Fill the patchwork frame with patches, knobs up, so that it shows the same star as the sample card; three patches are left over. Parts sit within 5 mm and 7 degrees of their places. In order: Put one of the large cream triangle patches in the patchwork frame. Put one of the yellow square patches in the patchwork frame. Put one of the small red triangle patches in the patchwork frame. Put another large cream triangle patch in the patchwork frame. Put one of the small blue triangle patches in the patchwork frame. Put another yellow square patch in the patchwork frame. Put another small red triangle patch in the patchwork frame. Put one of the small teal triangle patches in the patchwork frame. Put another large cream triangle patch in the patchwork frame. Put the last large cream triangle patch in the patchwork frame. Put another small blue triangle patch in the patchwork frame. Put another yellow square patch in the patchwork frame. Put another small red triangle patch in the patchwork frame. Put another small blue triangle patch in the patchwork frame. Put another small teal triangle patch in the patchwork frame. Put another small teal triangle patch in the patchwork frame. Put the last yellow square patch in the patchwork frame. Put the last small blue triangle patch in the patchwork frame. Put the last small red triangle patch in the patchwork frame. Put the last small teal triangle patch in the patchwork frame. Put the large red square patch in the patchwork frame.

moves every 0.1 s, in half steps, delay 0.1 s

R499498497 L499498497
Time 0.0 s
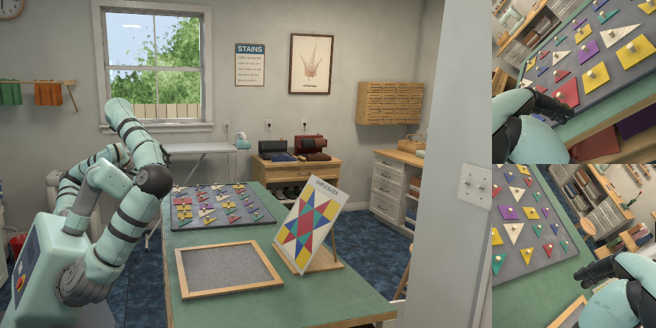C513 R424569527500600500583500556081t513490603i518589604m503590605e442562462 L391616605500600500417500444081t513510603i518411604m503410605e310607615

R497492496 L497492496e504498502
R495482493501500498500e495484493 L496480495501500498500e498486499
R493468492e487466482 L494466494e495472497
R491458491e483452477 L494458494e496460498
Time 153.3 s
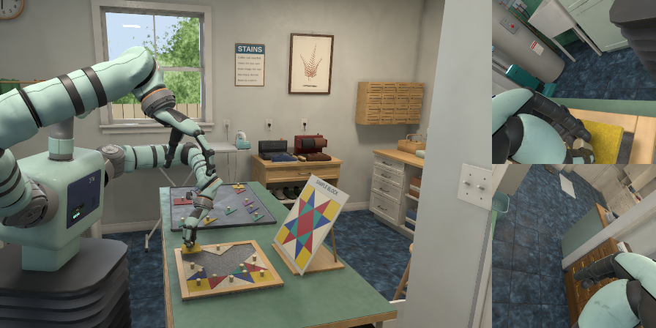C513 R472541414500600500591500459081t513490603i518589604m503590605e392524386 L457628508496600497534504594006t513470605i520452606m506451605e442572596

L498522501
L495510503
L493502502
L493500502
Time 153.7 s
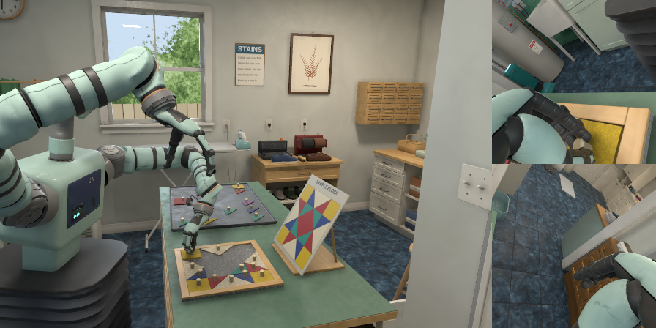C513 R473541414500600500591500459081t513490603i518589604m503590605e392524386 L457632508496600497534504594006t513470605i520452606m506451605e442575596

L495500503
hold
hold
Lt501498500m500501500
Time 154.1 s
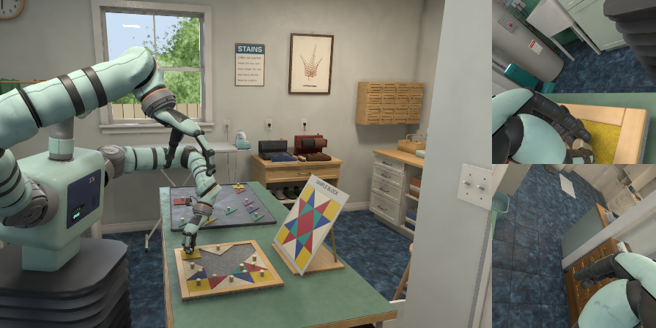C513 R472541414500600500591500459081t513490603i518589604m503590605e392524386 L456633508496600497534504594006t512470605i520452606m506451605e441575596

L496498501t500499500i500501500
Lt500501500i500499500m500499500
L498496501t500501500i500498500m500498500
Lt500502500i500497500m500498500
L498494501t500503500i500496500m500497500
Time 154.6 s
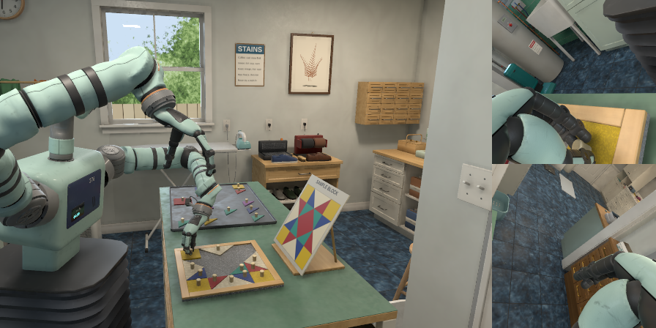C513 R472541414500600500591500459081t513490603i518589604m503590605e392524386 L456633508496600497534504594007t512471605i520452606m506450605e441575597

Lt500506500i500493500m500495500
L498492501t500511500i500488500m500489500
L500474500i500489500
L501458502500498500500
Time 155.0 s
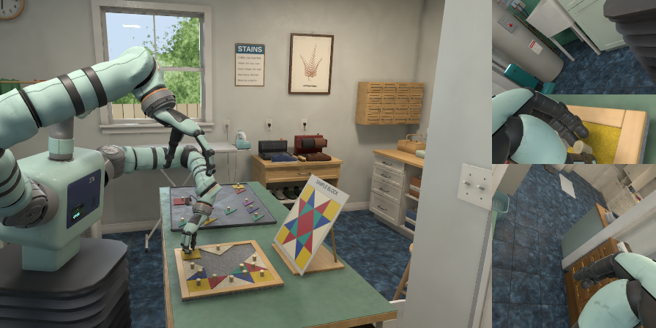C513 R472541414500600500591500459081t513490603i518589604m503590605e392524386 L456632508497600497534504594019t512476605i520445606m506445605e441575597

L506460514500492500500
L519468530500484500500
L538468556500468500500t501501500e470470541
L554468582500454500500
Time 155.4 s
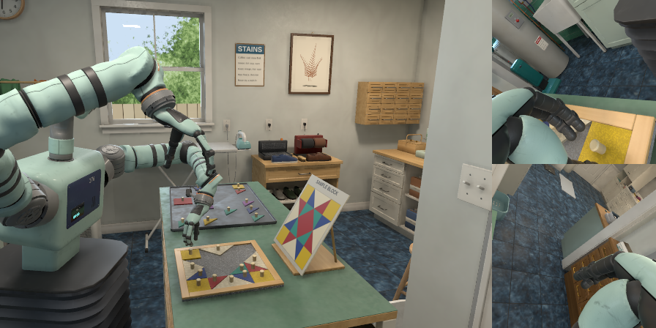C513 R472541414500600500591500459081t513490603i518589604m503590605e392524386 L459624512497600497528504596032t512483605i520438606m506438605e439570600

L562478598500444500500
L561492607502438501500
L556496611502436499500
L551498612502436499500
